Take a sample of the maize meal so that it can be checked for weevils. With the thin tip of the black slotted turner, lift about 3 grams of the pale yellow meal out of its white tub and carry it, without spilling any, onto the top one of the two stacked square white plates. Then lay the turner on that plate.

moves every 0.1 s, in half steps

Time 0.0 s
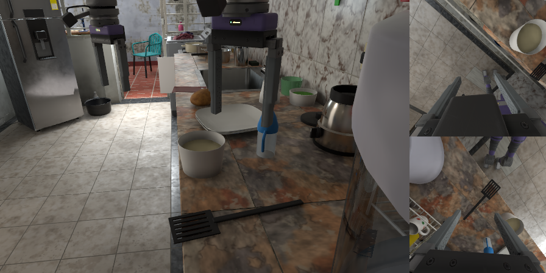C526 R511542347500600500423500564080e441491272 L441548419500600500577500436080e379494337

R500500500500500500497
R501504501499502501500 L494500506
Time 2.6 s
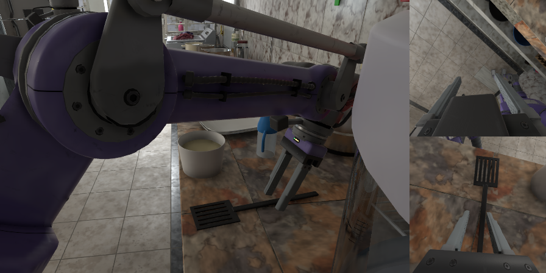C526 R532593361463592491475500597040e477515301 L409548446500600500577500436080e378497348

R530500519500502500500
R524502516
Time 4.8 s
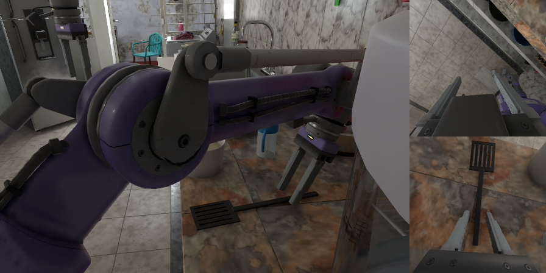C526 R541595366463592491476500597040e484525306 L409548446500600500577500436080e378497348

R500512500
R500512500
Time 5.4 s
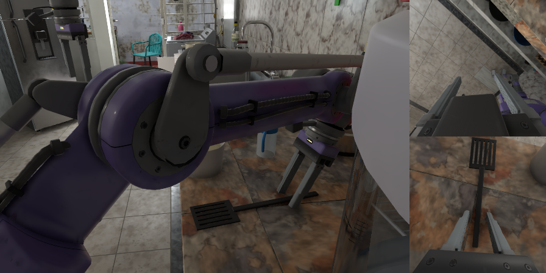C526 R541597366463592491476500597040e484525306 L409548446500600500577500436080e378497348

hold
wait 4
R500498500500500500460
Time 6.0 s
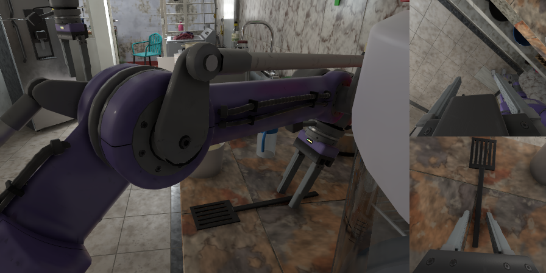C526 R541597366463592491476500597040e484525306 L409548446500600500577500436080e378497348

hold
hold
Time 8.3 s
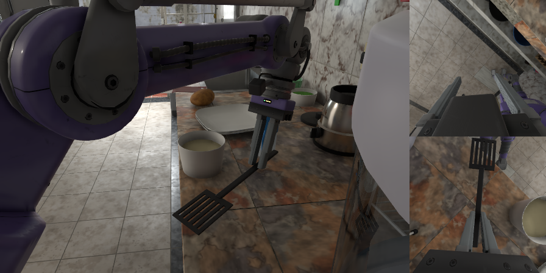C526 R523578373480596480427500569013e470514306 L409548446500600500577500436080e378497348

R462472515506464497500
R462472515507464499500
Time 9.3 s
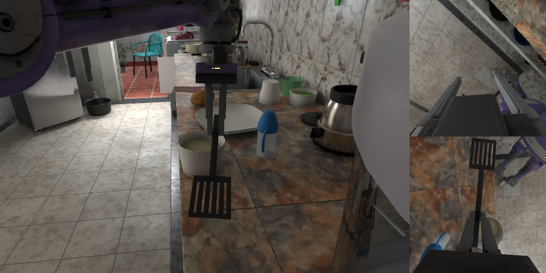C526 R502564382498599485400499505013e455503300 L409548446500600500577500436080e378497348

R462472518507464499500
R460472517506464500500
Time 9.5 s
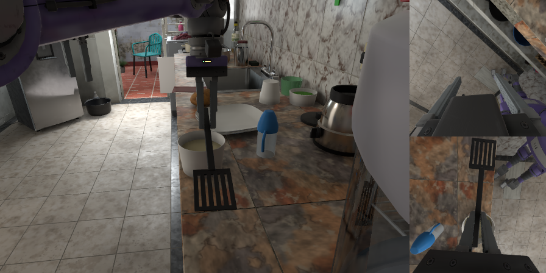C526 R498560383500599487400499491013e453502298 L409548446500600500577500436080e378497348

R459474518506464500500
R459474518506464500500
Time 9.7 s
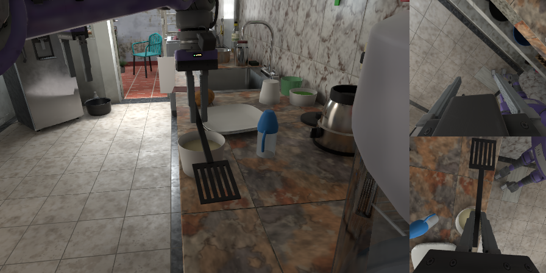C526 R493558385502599490402500478013e451501297 L409548446500600500577500436080e378497348

R459476518507464501500
R459478518507464504500
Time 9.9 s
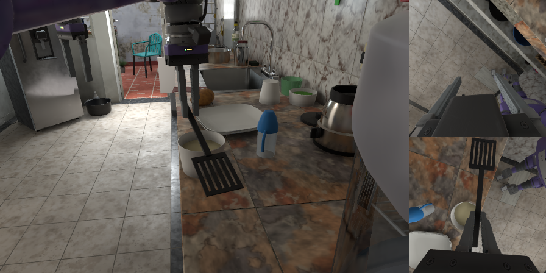C526 R489555387502600493406500465013e449500296 L409548446500600500577500436080e378497348

R457482517506462503500
R459486518506464503500
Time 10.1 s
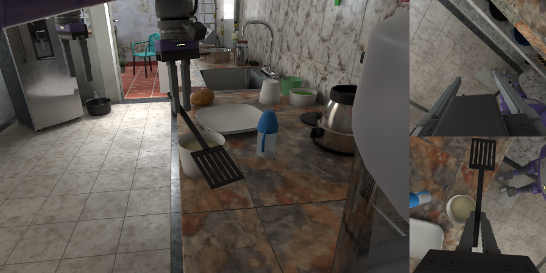C526 R484553389502600495413500451013e448499296 L409548446500600500577500436080e378497348

R459488518507464504500
R457488517506464506500
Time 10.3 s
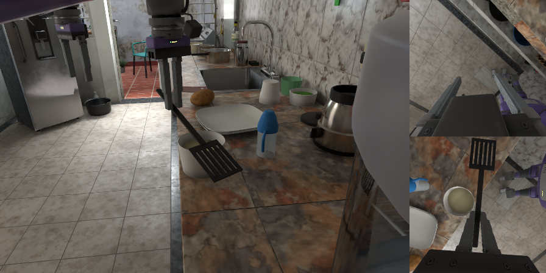C526 R480552391501600498420500440013e447499295 L409548446500600500577500436080e378497348

R457488517504464504500
R457488517504464504500
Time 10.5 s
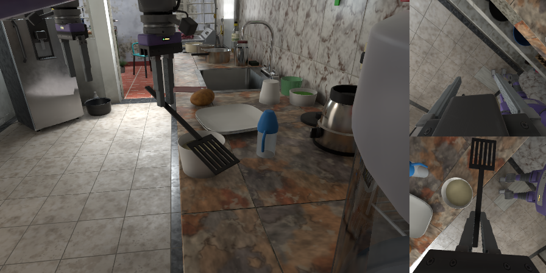C526 R475551393500600500429500430013e446498295 L409548446500600500577500436080e378497348

R457490517503464506500
R459490515503464506500
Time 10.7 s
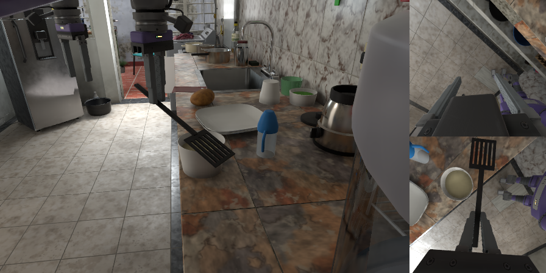C526 R470550395498600500439499420013e446498295 L409548446500600500577500436080e378497348

R459490515504464507500
R457490517504464507500
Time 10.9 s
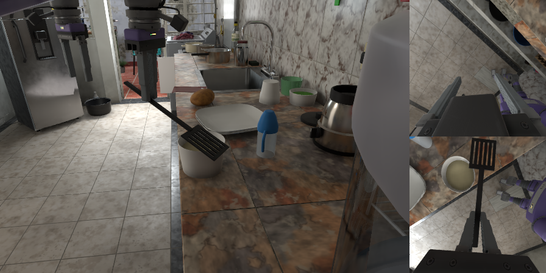C526 R466548397495600502451499413013e445499296 L409548446500600500577500436080e378497348

R457490517503464506500
R457494517503464506500
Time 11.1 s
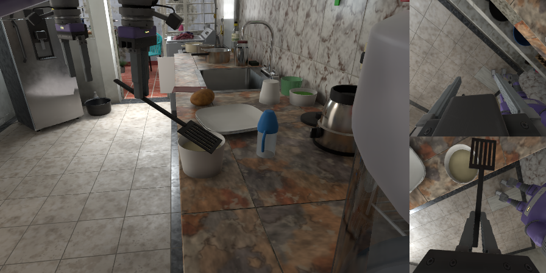C526 R461547399493600502464499407013e444499297 L409548446500600500577500436080e378497348

R457498517503464506500
R457502514503464506500
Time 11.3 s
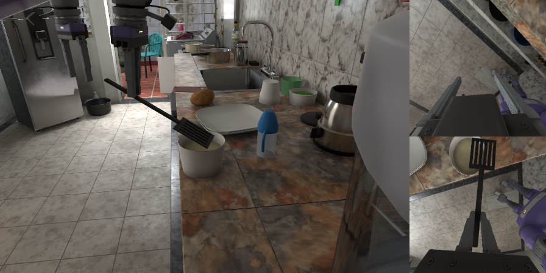C526 R456547400490600502477499403013e444500299 L409548446500600500577500436080e378497348

R462506513501468507500
R466506511501472507500
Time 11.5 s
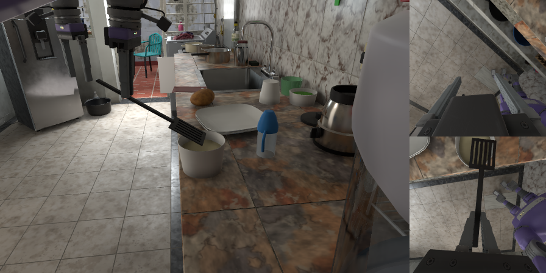C526 R452548402487599501489499401013e443500300 L409548446500600500577500436080e378497348

R476504510501480504500
R486504506501488501500
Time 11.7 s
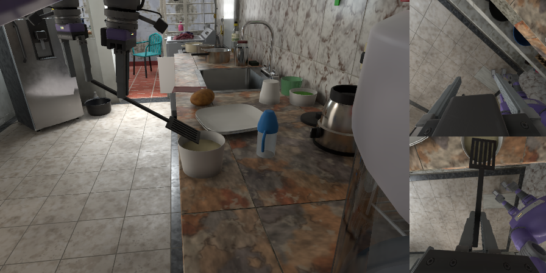C526 R450549403486599501495500400013e443501301 L409548446500600500577500436080e378497348

R493502501500494500500
hold
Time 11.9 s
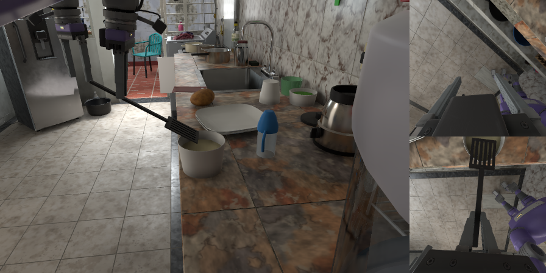C526 R449549403486599500497500400013e443501301 L409548446500600500577500436080e378497348

hold
hold
R501504501
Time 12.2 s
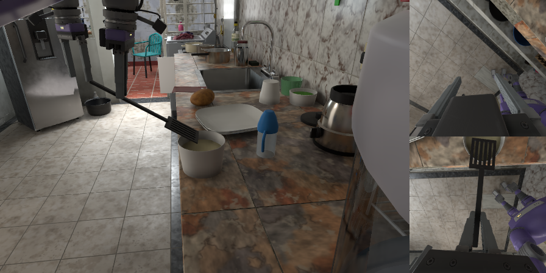C526 R449549403486599500497500400013e443501302 L409548446500600500577500436080e378497348

R503510500
R503518500
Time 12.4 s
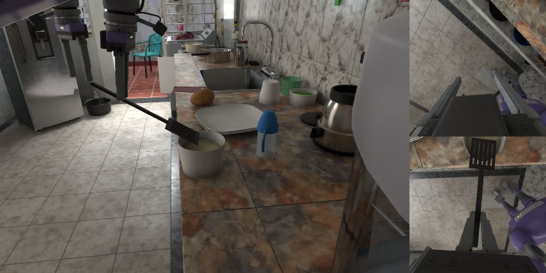C526 R450550403486599500497500400013e443501301 L409548446500600500577500436080e378497348

R506524500
R508528500500498497500
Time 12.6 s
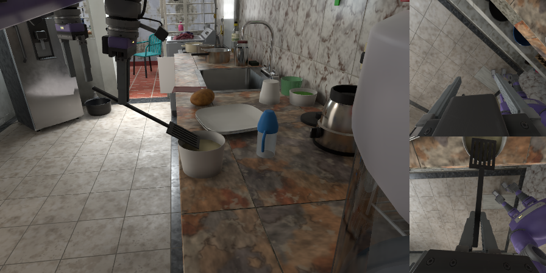C526 R450553403486599500497500400013e443501301 L409548446500600500577500436080e378497348

R511528500
R514522500500500497500
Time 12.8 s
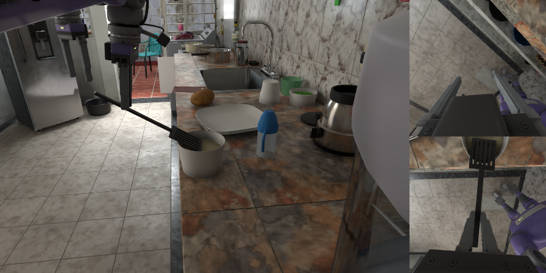C526 R452556403487599500498500400013e443501301 L409548446500600500577500436080e378497348

R516518499
R516516499500500497500
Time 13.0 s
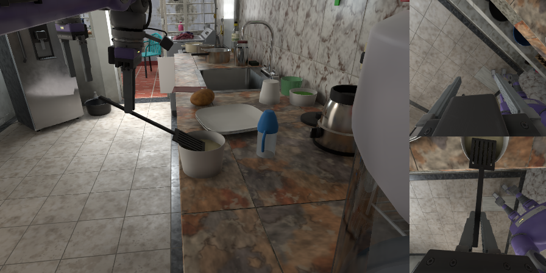C526 R453558403488599500497500400013e444501300 L409548446500600500577500436080e378497348

R517514500
R517514500500500497500
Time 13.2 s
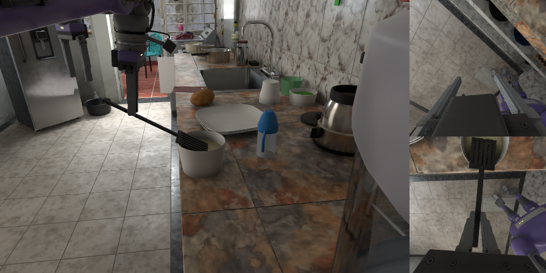C526 R455560403489599500498500400013e444501300 L409548446500600500577500436080e378497348

R517514500
R514512500500500497500
